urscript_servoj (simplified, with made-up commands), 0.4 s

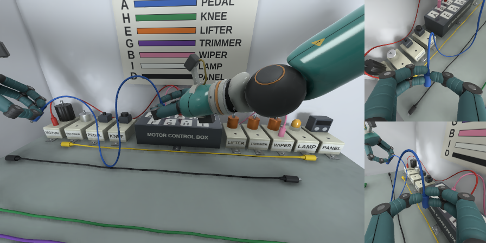R joints 92 53 -109 111 -34 -36 -148, 543 -1 948, 67 69 -28, 74 -67 11, 6, tips 0 -13 129, 12 8 130, -12 12 131. L joints 92 79 -102 91 -46 30 -152, 569 282 936, 40 -50 -76, -87 -46 -16, 5, tips 0 17 130, 12 -4 131, -12 -7 132. Torso joints 477. Base. Head -7 25. Camera 199 -11 1064, 90 -11 -42, -12 -99 0
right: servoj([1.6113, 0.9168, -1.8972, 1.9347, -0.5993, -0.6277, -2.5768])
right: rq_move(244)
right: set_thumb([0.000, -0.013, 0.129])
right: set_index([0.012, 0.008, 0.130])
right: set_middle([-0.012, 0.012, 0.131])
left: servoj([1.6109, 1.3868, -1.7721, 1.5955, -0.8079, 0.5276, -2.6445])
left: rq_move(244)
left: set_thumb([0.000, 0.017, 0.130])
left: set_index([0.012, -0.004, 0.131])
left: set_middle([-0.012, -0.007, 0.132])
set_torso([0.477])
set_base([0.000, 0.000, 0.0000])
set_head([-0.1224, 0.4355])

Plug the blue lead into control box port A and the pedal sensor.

right: servoj([1.5862, 0.5636, -1.8155, 1.7247, -0.1774, -1.1787, -2.6697])
right: rq_move(255)
right: set_thumb([0.000, 0.004, 0.118])
right: set_index([0.012, -0.007, 0.121])
right: set_middle([-0.012, -0.003, 0.122])
left: servoj([1.4510, 1.2886, -1.8024, 1.7462, -0.6861, -0.2553, -2.4898])
left: rq_move(255)
left: set_thumb([0.000, -0.002, 0.117])
left: set_index([0.012, 0.010, 0.121])
left: set_middle([-0.012, 0.011, 0.121])
set_head([-0.1204, 0.4359])
